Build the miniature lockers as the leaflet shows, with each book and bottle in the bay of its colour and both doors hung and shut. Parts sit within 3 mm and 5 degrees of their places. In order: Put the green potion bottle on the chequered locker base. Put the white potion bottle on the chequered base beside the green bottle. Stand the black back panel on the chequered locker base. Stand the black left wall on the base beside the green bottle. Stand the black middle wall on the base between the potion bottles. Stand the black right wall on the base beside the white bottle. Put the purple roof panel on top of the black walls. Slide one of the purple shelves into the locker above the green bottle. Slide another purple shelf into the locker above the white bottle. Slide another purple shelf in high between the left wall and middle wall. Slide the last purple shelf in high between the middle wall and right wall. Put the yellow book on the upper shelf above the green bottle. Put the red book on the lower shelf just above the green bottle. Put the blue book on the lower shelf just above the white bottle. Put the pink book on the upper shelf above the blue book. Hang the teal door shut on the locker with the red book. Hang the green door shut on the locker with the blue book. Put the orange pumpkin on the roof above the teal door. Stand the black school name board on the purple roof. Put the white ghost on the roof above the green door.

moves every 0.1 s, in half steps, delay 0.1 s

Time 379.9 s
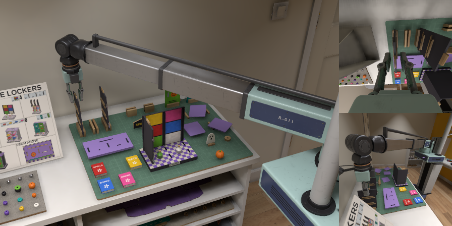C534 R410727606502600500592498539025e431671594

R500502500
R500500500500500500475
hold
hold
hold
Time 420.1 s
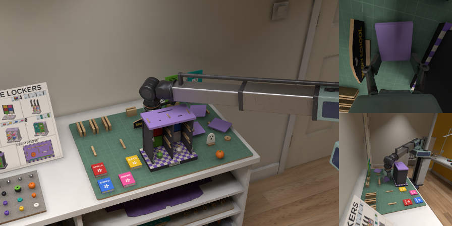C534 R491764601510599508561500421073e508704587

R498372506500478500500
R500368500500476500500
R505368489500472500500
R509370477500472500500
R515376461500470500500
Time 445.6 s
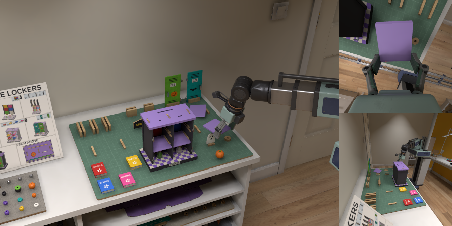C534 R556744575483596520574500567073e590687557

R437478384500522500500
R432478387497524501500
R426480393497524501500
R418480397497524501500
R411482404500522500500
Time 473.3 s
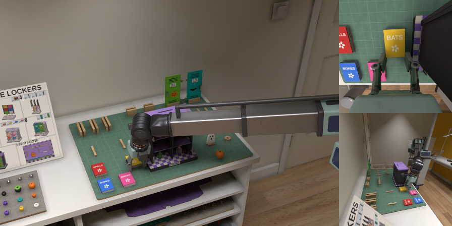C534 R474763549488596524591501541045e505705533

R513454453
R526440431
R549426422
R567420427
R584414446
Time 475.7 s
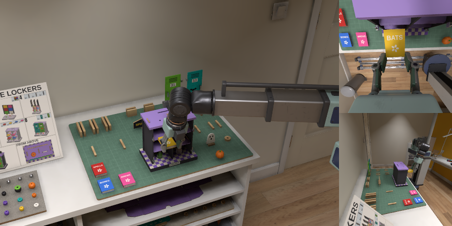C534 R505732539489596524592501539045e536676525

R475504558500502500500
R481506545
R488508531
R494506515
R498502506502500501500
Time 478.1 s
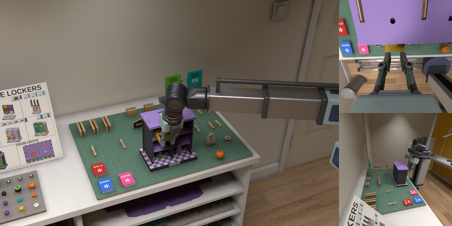C534 R502733546489597524592500539024e533677530

R486500527
R484500537
R483500539
R488500528
hold
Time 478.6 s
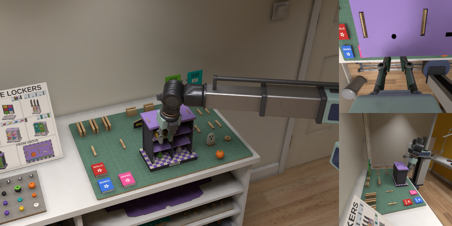C534 R500733551489597524592500540024e531677535

hold
hold
R508494481
R515490464
R517488458
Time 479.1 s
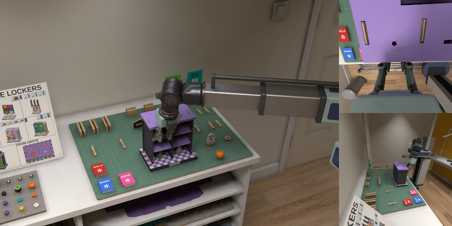C534 R500732551489597524592500540024e531677534

R512490469
R504496481
R497498483
R493498483
R484500481
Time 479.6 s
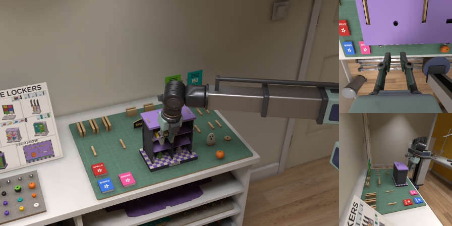C534 R501731546489596524592500540024e532676530

R459502474503500499500
R431508467506500502536
R399516467509500504500
R380524470511500505500
R369530482511500505500
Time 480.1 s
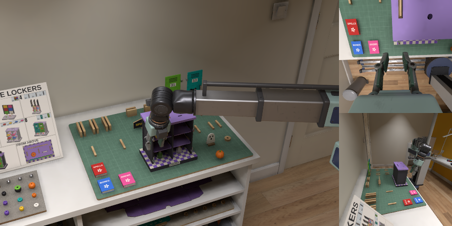C534 R486733539488595528592500539057e517678522

R364536489511500505500
R367544495511500505500
R370552498509500504500
R374562503509500504500
R383568504507500505500
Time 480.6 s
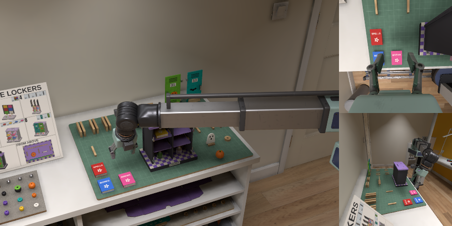C534 R460741538486593535592500539060e496686518

R402574505
R424570501
R454556500
R474538499
R491518499
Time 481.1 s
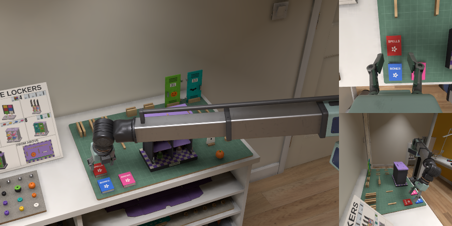C534 R442756539484591537592500539060e475701517

hold
hold
hold
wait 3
R500522500
R500542500
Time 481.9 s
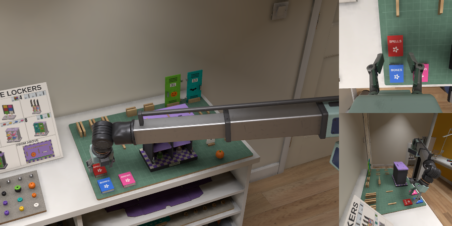C534 R441757539484591537592500539060e475702517

R500552500
R500544500
R500524500
hold
hold
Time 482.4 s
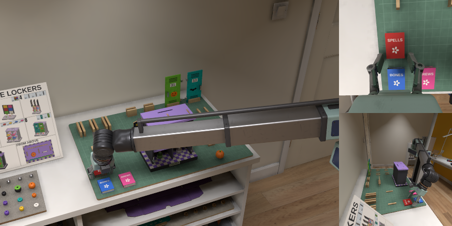C534 R441765539484591537592500539060e475709517

R500500500500500500476
hold
hold
hold
hold
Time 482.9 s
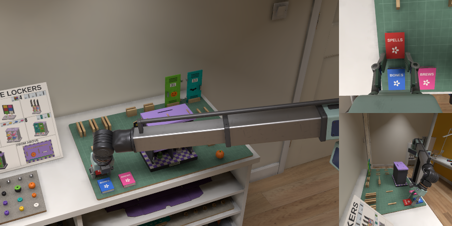C534 R441765539484591537592500539045e475710517

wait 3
R508476498
R518450495
R547428491
R576422485
R603430481
R616438480
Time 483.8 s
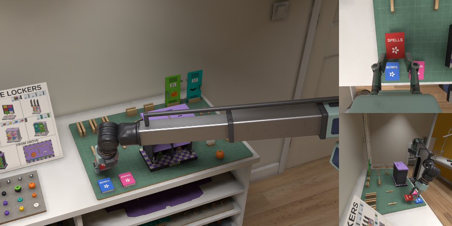C534 R450754537484591537592500539045e486698515

R622448482
R625456484
R628466487
R629472492
R630480498
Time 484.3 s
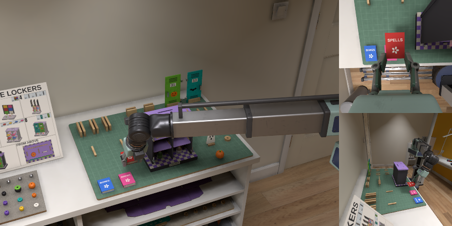C534 R476744533484591537592501539045e514689512

R628488506
R611498511
R590506518
R558510518
R534508514
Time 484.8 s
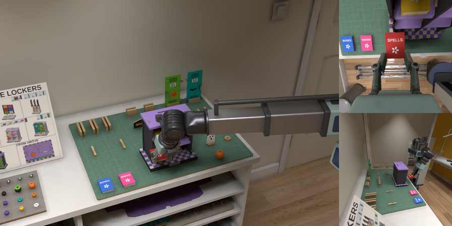C534 R499742534483591537592501539045e533688513

R518508510
R512506508501500498500
R508508510
R508506510
R505508511
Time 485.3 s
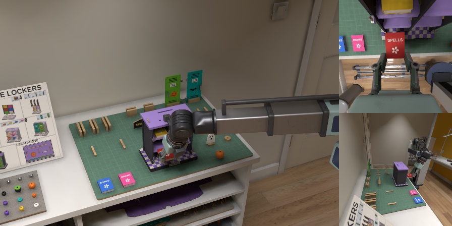C534 R504744537484591537592500539045e538690515

R502506511
R502506508
hold
hold
hold
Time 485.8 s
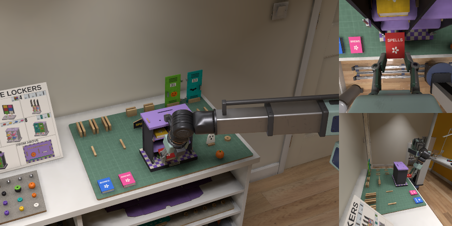C534 R505745539484591538592500539045e539691517

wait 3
R491500520
R482500541
R475500558
R475502561499498502500
R479504548
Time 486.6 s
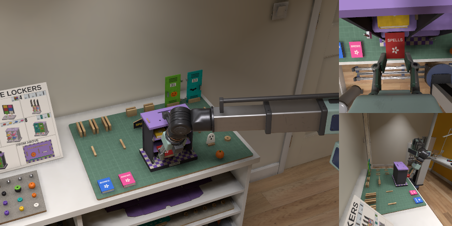C534 R502745545484591537592500539045e536691524

R486508534
hold
R498504506
hold
hold
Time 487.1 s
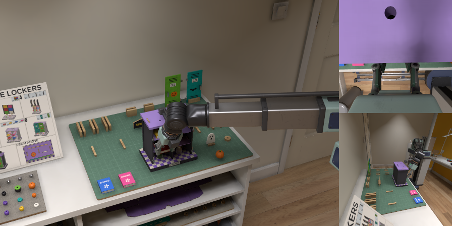C534 R500746551483591537592500540045e534692528

hold
R500500500500500500511
hold
hold
hold
hold
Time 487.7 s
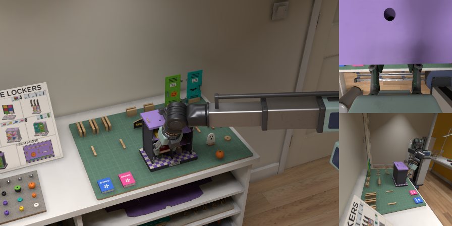C534 R500746551483591537592500540056e534692528

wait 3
R504502491
R508502481
R511504474501502498500
R513504475
R507504483
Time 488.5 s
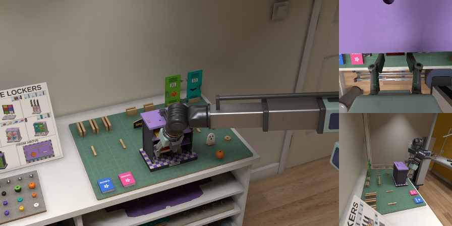C534 R501747549484591537592500540056e535692526

hold
hold
R500500500500500500468
hold
hold
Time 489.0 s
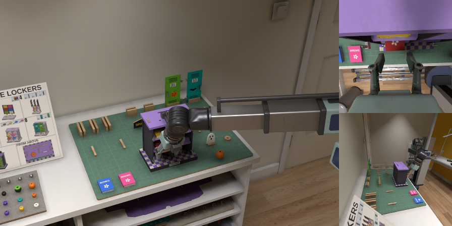C534 R502747547484591538592500539054e536693524

hold
hold
hold
R499500502
R494500513
R488500524
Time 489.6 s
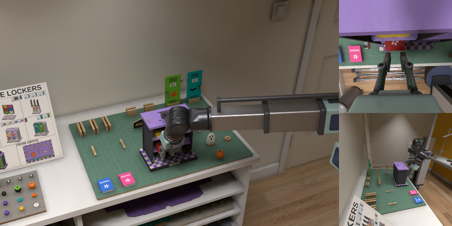C534 R502747547484591538592500539024e536693524

R484500533
R484500533
R490500525
hold
hold
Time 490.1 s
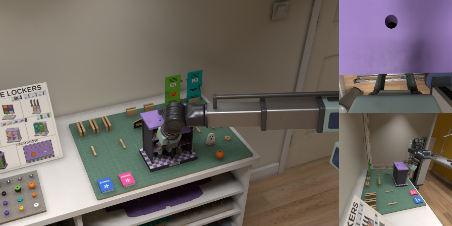C534 R499747553484591538592500539024e533693529

hold
R508494481
R515488464
R517486458
R511490466
R503496478
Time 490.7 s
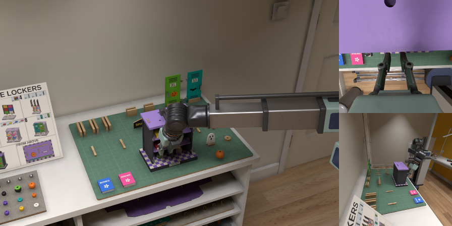C534 R501745548484591538592500539024e535691524

R496496481
R487496474499500502500
R472496463499500502536
R444496447
R419498434
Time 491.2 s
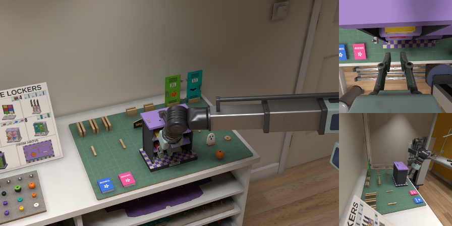C534 R499744542484591537592500539024e532690519

R395502430
R383506434
R377512439
R375518445
R376528448
